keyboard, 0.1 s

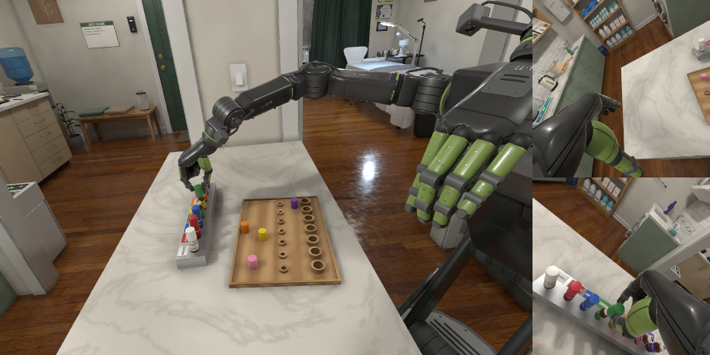R -214 374 659, -3 100 -1, -99 -3 -12, 8, tips 15 30 124, 15 62 125, 7 45 63, -10 43 56, -22 41 51. L 205 176 269, 0 100 0, 91 0 41, 96, tips 15 12 123, 21 -106 124, 4 -106 125, -13 -107 122, -28 -104 102. Base. Camera 511, -3 48 88, 100 6 0

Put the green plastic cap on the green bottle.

R> x8
